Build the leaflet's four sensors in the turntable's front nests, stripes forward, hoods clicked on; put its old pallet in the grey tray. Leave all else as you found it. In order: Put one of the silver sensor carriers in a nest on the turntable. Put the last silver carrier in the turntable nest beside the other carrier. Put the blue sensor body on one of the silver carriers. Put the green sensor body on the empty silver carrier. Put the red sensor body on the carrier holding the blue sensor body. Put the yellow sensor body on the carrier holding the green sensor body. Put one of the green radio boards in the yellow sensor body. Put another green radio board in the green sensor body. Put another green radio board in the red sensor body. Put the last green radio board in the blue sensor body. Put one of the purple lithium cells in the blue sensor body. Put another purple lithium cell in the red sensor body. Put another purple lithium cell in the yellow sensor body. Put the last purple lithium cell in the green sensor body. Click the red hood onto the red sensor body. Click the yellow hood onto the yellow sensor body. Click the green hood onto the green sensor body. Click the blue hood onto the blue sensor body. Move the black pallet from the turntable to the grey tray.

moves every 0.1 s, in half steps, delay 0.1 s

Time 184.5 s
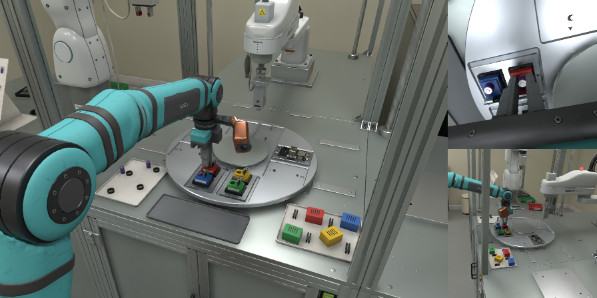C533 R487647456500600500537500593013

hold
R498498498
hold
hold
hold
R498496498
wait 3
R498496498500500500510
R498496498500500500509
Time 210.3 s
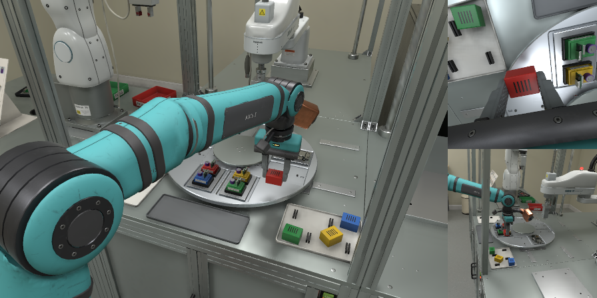C533 R531639430501600500407501536043

R354494587
R354494587500502500500
R356494585
R360494583
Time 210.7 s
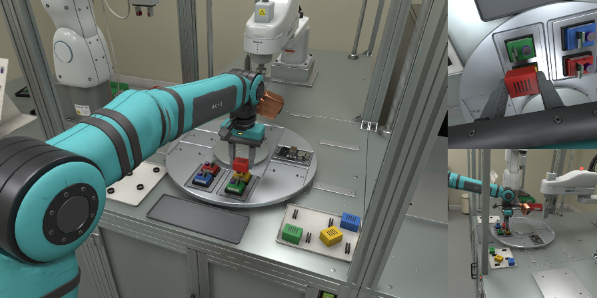C533 R509638443501600500407501537043

R379494571
R403494556
R439496535
R466496519
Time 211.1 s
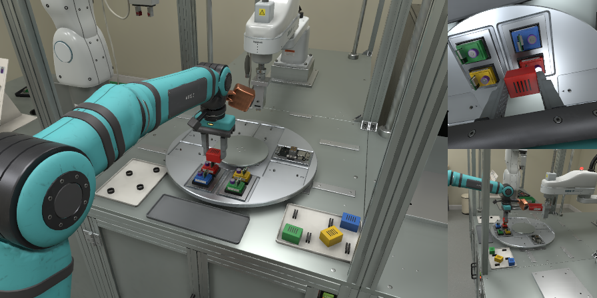C533 R492638454501600500407501537043

R486496506
hold
hold
hold
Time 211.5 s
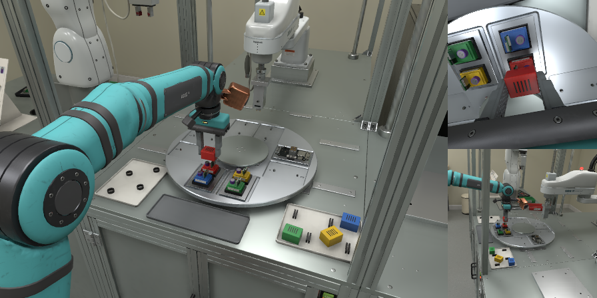C533 R489638456501600500407501537043

R498510498
R496522496500502502500
R496534496
R498538498
R498532498500500500500
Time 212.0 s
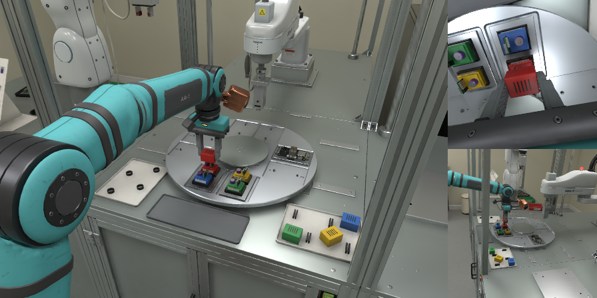C533 R489640455500600500407500537043

R498526498
R498520498
R498518498
R498518498
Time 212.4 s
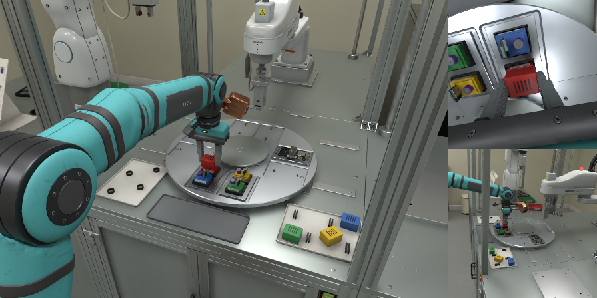C533 R489645455500600500407500537043

R498518498
R498520498
hold
hold
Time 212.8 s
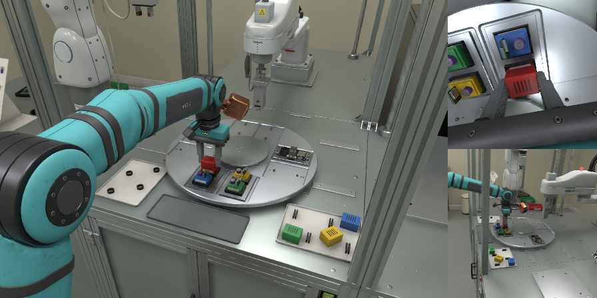C533 R489646455500600500407500537043

hold
R498508498
R498500498500500500510
R498498498
R498486498500500500500
R498458496
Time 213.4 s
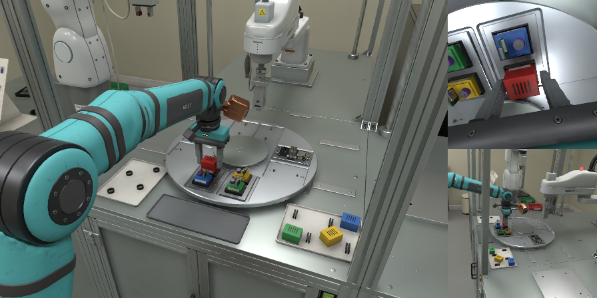C533 R489648456500600500407500537053

R504434492500498500500
R531416471498490500500
R563414445494480502500
R596444418490470502500
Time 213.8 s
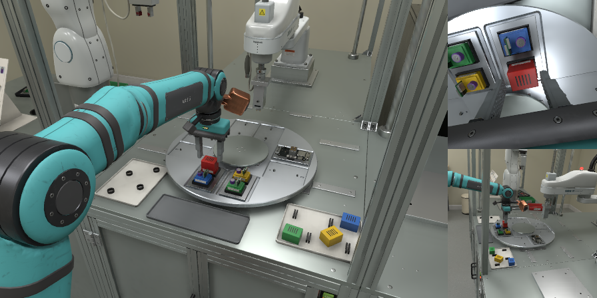C533 R490640454500600500407500536053

R618480400488462504505
R630510391486458502500
R634524387486456502500
R636528385486456500500
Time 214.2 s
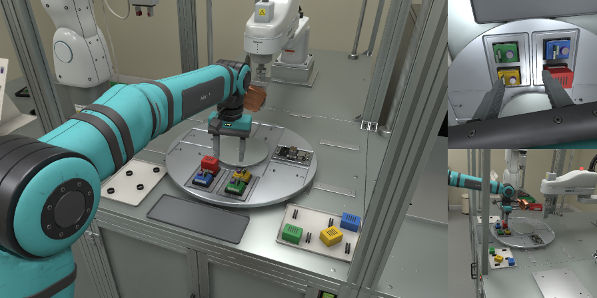C533 R506634441499600494402500519058

R638530385486456500500
R638530385486458498500
R640530385486458498500
R640532383486458496500
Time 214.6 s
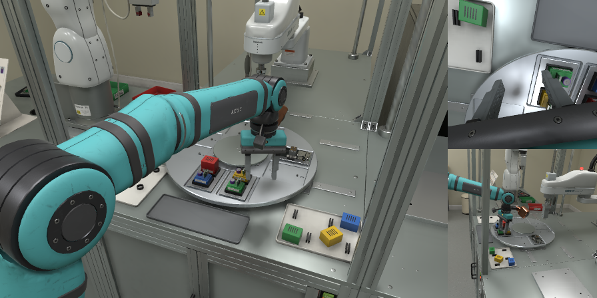C533 R527639425500599487400500496058

R640530385486456496500
R640530385486456494500
R634530391486458494500
R614526406488464494500
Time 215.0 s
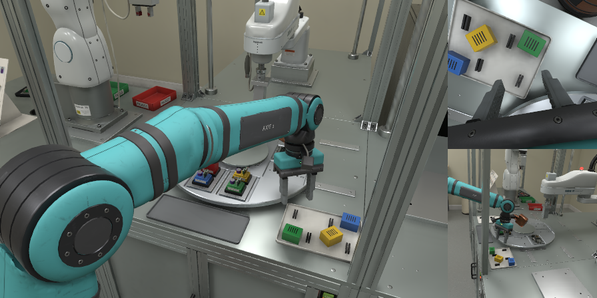C533 R548644407505598481403500474058

R590518426492472496500
R557510451494482496500
hold
hold
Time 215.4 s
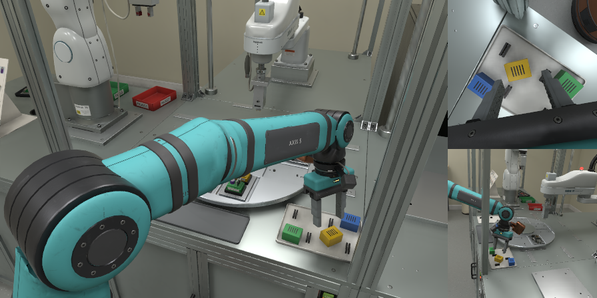C533 R564648395510597478409500458058

hold
hold
hold
R500516498
R500532498
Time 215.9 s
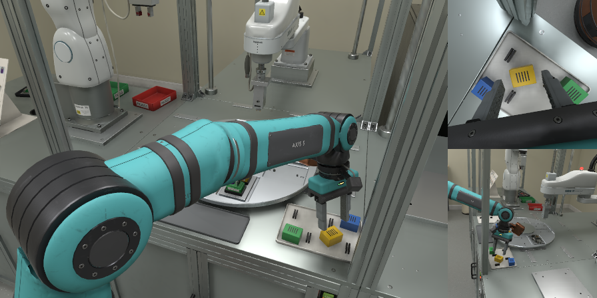C533 R566648394511597477410500457058

R500544498
R498544498
R498540498
R498532498
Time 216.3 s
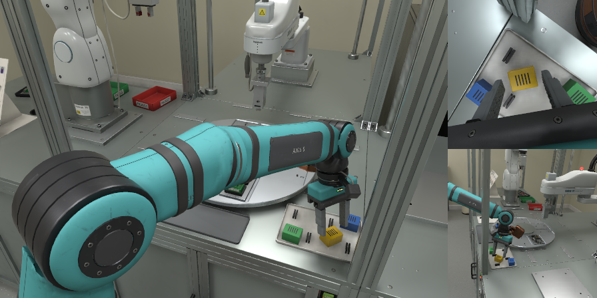C533 R566654394511597477410500457058

R498522500
hold
hold
R498498498500500500474
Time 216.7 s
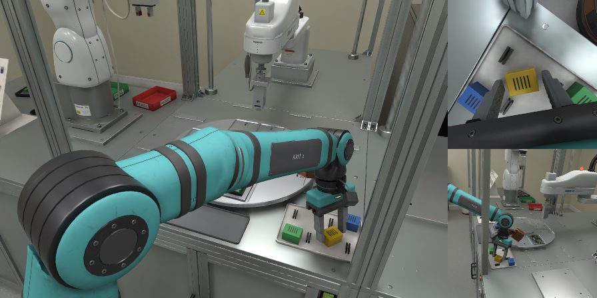C533 R566659394511597477410500457058

hold
hold
hold
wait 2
R498480498
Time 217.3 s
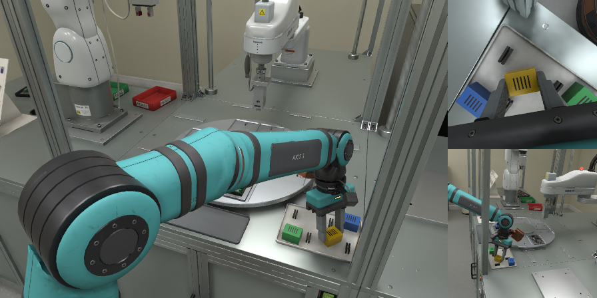C533 R566659394511597477410500457043

R496460500
R486428510500504500500
R471406527500512500500
R443408559500526500500
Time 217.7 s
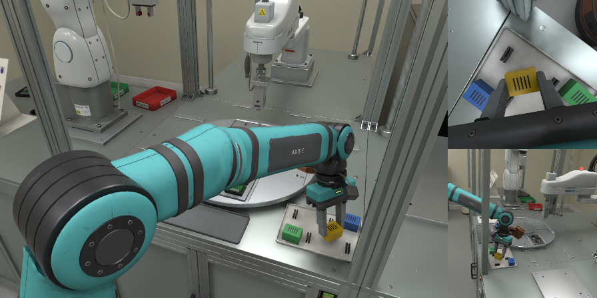C533 R565653394511597477409500457043

R416426588500538500500
R396452610500548500500
R386468618500552500500
R381478623500554500500
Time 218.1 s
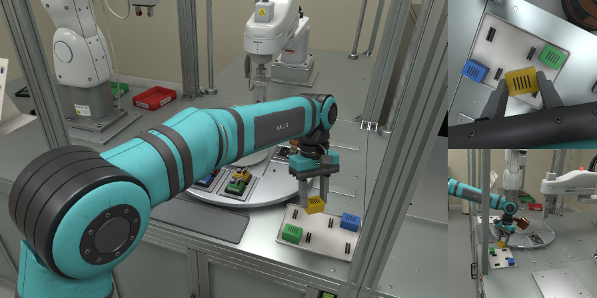C533 R553642407507597475403500476043

R379482625502554500500
R377482627502556500500
R377484627502556502500
R379484625500556502500
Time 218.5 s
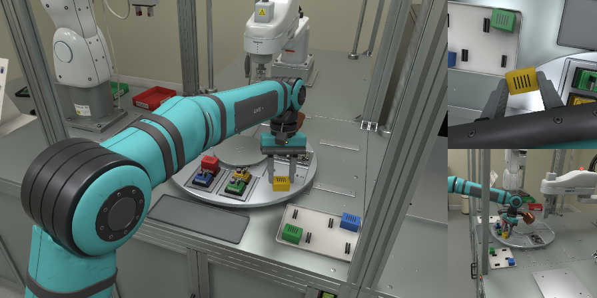C533 R535640427500597474400501505043

R384484620500552502500
R402488602500544502500
R422490580500534500500
R451492549502522500500
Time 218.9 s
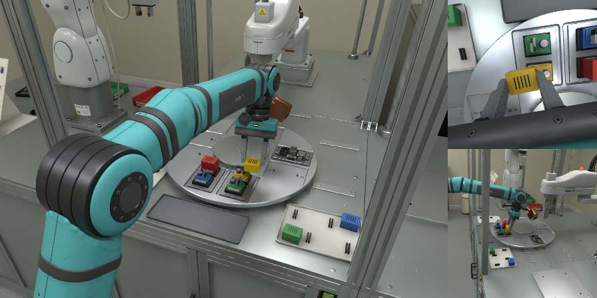C533 R519638444492597475405500531043

R473494525
hold
hold
hold
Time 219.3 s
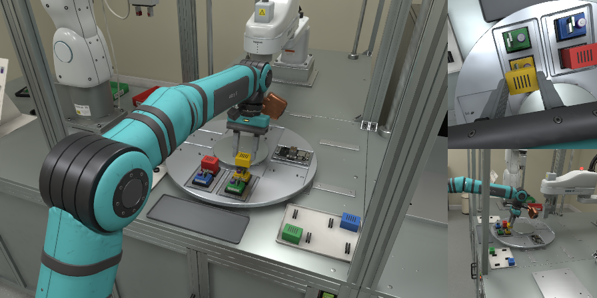C533 R514637449491597476407500537043

hold
R492498488
R488500478
R488510476
R492520482
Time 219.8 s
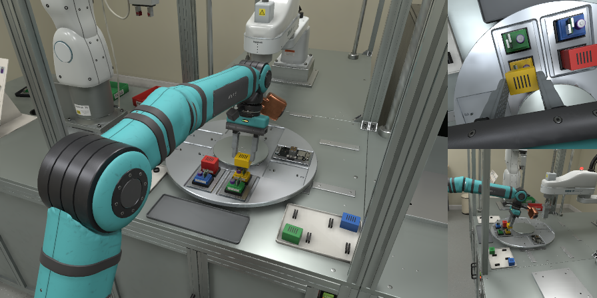C533 R513637448491597476407500537043

R496528492500502500500
R498530496
R498526498
R498520498
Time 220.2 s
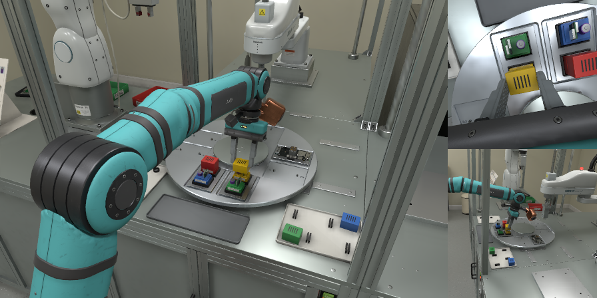C533 R513641446490597476408500538043

R498518498
R498516498
R498522498
R498526498
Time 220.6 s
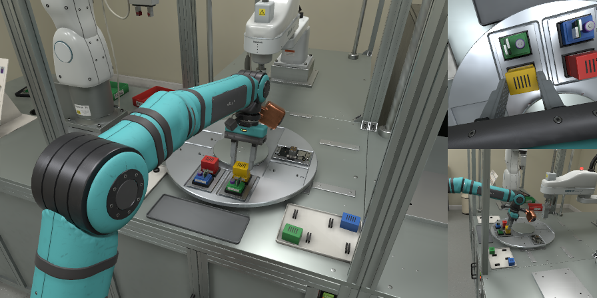C533 R513643446490597476408500538043

hold
R498526498
hold
hold
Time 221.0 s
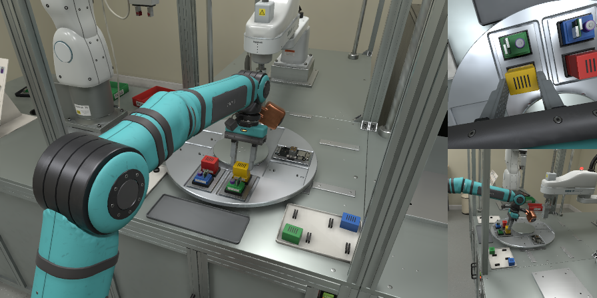C533 R513644446490597476408500538043

R498508496
R498490496
R498472496
R498456498
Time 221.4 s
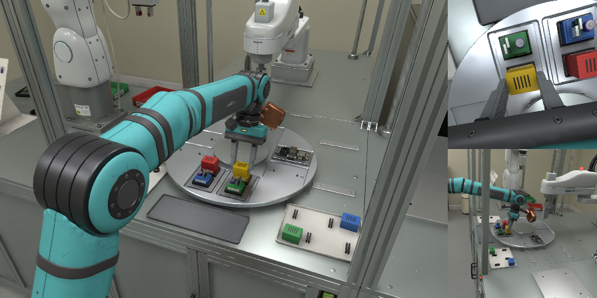C533 R513644446490596476408500539043

R500446506
R504454518
R506470518
R504484514
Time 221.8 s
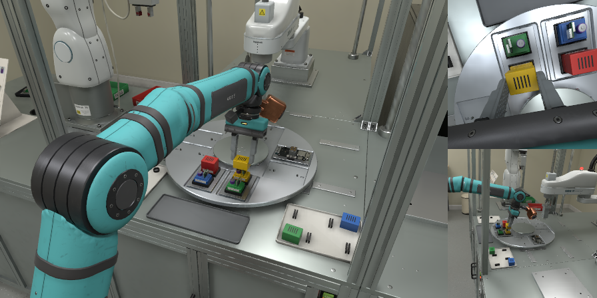C533 R513638447490597477408500538043

hold
hold
hold
hold
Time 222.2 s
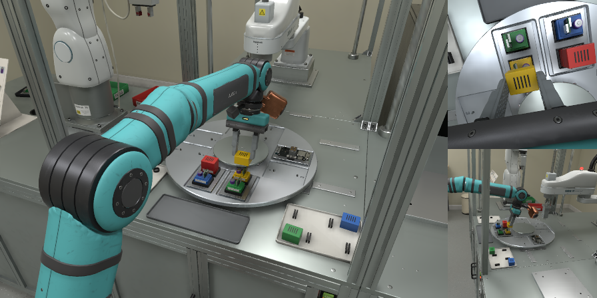C533 R514636449490597476408500538043

R494502486
R490508476
R489518474
R492526482
R496530490
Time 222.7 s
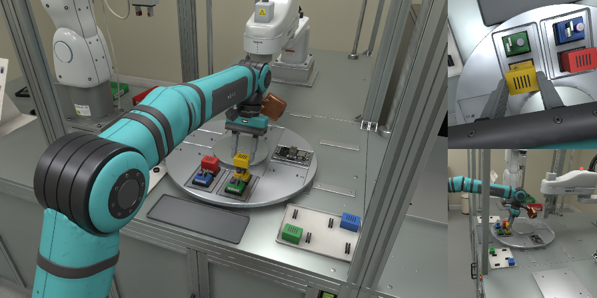C533 R513637447490597476408500538043

R498532496
R498526498
R498522498
R498518498
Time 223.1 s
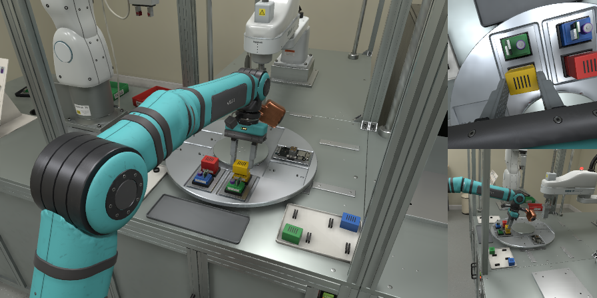C533 R513642446490597476408500538043

R498516498
R498516498
R498518498
R498520498
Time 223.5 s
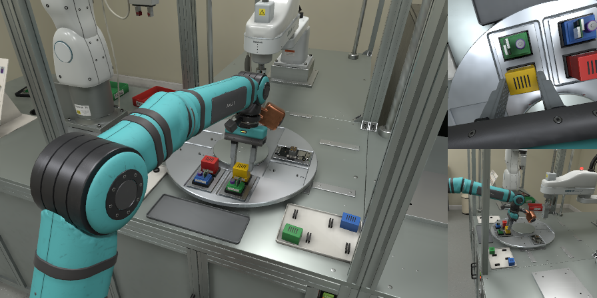C533 R513644446491597477408500538043

hold
hold
hold
R498508498
R498500498500500500510
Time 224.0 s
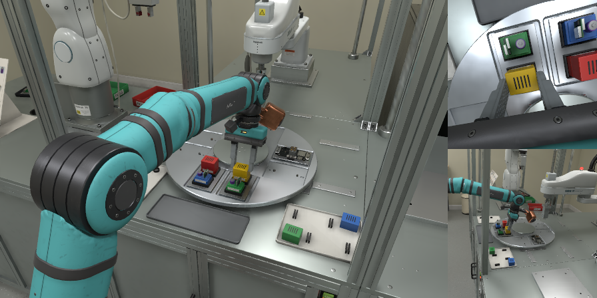C533 R513645446491597477408500538043

R498498498
hold
hold
R498486496
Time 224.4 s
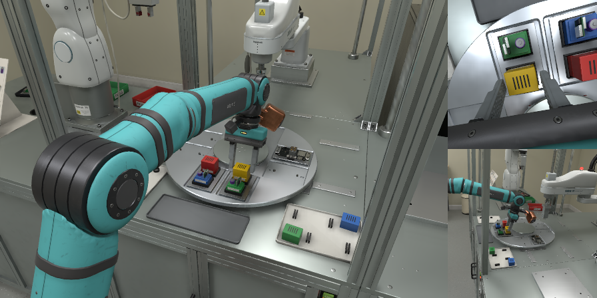C533 R513645446490597476408500538053

R498466496
R504442490
R523440456506502498500
R546458415512504496500
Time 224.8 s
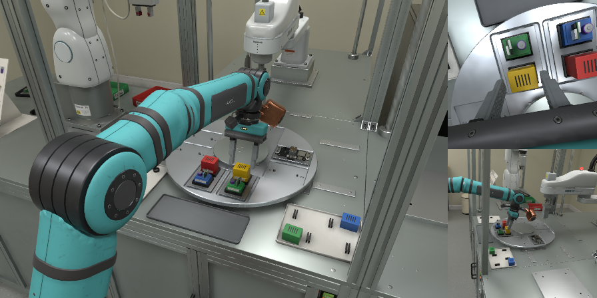C533 R513640445491597477408500538053

R567490379516506494500
R579516358518506492505
R583534352520506490500
R585540350520506490500
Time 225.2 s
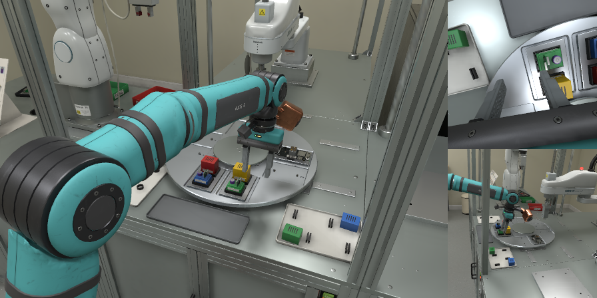C533 R523639428493599485409500541058

R585542350520508490500
R583540354518508490500
R571536372516506490500
R556528399512504492500
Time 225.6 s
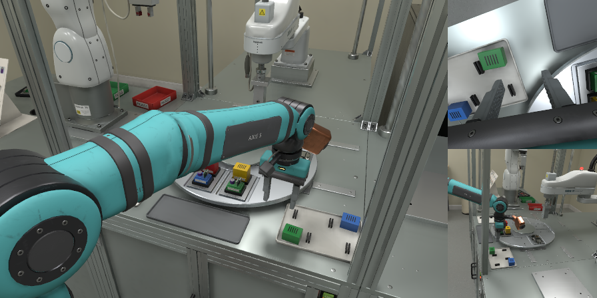C533 R536646406497600495410499544058

R535518435508502494500
R519508466
hold
hold
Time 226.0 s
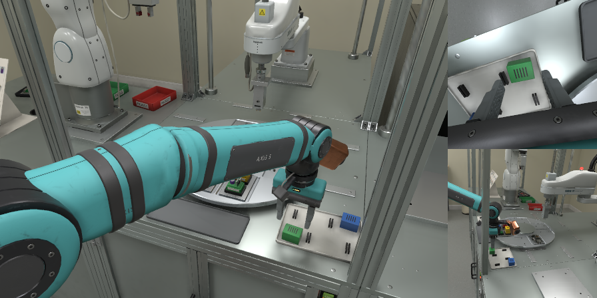C533 R542649396500600500411500546058

hold
hold
R498516498
R498534498
R498544498
